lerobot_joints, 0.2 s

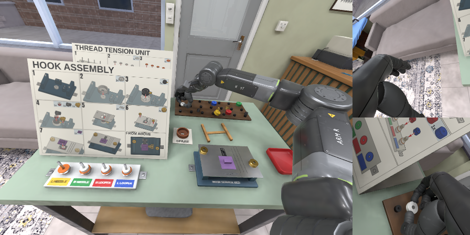R joints 118 63 -108 91 -93 54 -162, 594 -352 44, 0 0 -100, 98 21 0, 8, tips 18 30 106, 18 62 108, 6 44 68, -10 41 60, -21 40 55. L joints 132 68 -67 100 92 -109 32, 419 369 312, 0 0 -100, -100 0 0, 96, tips 15 12 123, 21 -106 124, 4 -106 125, -13 -107 122, -28 -104 102. Torso joints 183. Base. Head -29 32. Camera 154 -43 415, 64 -41 -64, -48 -88 8
{"right_j1.pos": 118.2, "right_j2.pos": 63.1, "right_j3.pos": -107.8, "right_j4.pos": 91.3, "right_j5.pos": -92.7, "right_j6.pos": 53.5, "right_j7.pos": -161.8, "right_grip.pos": 9, "right_thumb_x.pos": 17.5, "right_thumb_y.pos": 29.7, "right_thumb_z.pos": 106.2, "right_index_x.pos": 17.7, "right_index_y.pos": 62.5, "right_index_z.pos": 108.0, "right_middle_x.pos": 6.4, "right_middle_y.pos": 43.8, "right_middle_z.pos": 67.9, "right_ring_x.pos": -9.6, "right_ring_y.pos": 40.8, "right_ring_z.pos": 60.5, "right_little_x.pos": -21.0, "right_little_y.pos": 40.1, "right_little_z.pos": 54.5, "left_j1.pos": 132.1, "left_j2.pos": 67.8, "left_j3.pos": -67.1, "left_j4.pos": 100.0, "left_j5.pos": 91.8, "left_j6.pos": -109.1, "left_j7.pos": 32.3, "left_grip.pos": 100, "left_thumb_x.pos": 15.1, "left_thumb_y.pos": 12.0, "left_thumb_z.pos": 123.1, "left_index_x.pos": 21.1, "left_index_y.pos": -105.7, "left_index_z.pos": 124.2, "left_middle_x.pos": 4.0, "left_middle_y.pos": -106.2, "left_middle_z.pos": 125.3, "left_ring_x.pos": -12.5, "left_ring_y.pos": -106.9, "left_ring_z.pos": 121.5, "left_little_x.pos": -28.1, "left_little_y.pos": -104.4, "left_little_z.pos": 102.2, "t1.pos": 183.5, "forward.pos": 0.0, "left.pos": 0.0, "turn_left.pos": 0.0, "pan.pos": -28.9, "tilt.pos": 32.1}

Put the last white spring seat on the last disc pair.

{"right_j1.pos": 124.9, "right_j2.pos": 68.9, "right_j3.pos": -107.6, "right_j4.pos": 101.5, "right_j5.pos": -93.8, "right_j6.pos": 60.2, "right_j7.pos": -157.0, "right_grip.pos": 4, "right_thumb_x.pos": 17.5, "right_thumb_y.pos": 32.7, "right_thumb_z.pos": 105.2, "right_index_x.pos": 18.7, "right_index_y.pos": 58.5, "right_index_z.pos": 106.0, "right_middle_x.pos": 6.4, "right_middle_y.pos": 43.8, "right_middle_z.pos": 67.1, "right_ring_x.pos": -10.6, "right_ring_y.pos": 41.8, "right_ring_z.pos": 59.5, "right_little_x.pos": -20.3, "right_little_y.pos": 39.9, "right_little_z.pos": 54.8, "left_j1.pos": 132.0, "left_j2.pos": 67.8, "left_j3.pos": -67.1, "left_j4.pos": 100.1, "left_j5.pos": 91.7, "left_j6.pos": -109.0, "left_j7.pos": 32.3, "left_grip.pos": 100, "left_thumb_x.pos": 15.1, "left_thumb_y.pos": 12.0, "left_thumb_z.pos": 123.1, "left_index_x.pos": 21.1, "left_index_y.pos": -105.7, "left_index_z.pos": 124.2, "left_middle_x.pos": 4.0, "left_middle_y.pos": -106.2, "left_middle_z.pos": 125.3, "left_ring_x.pos": -12.5, "left_ring_y.pos": -106.9, "left_ring_z.pos": 121.5, "left_little_x.pos": -28.1, "left_little_y.pos": -104.4, "left_little_z.pos": 102.2, "t1.pos": 183.9, "forward.pos": 0.0, "left.pos": 0.0, "turn_left.pos": 0.0, "pan.pos": -28.9, "tilt.pos": 32.1}
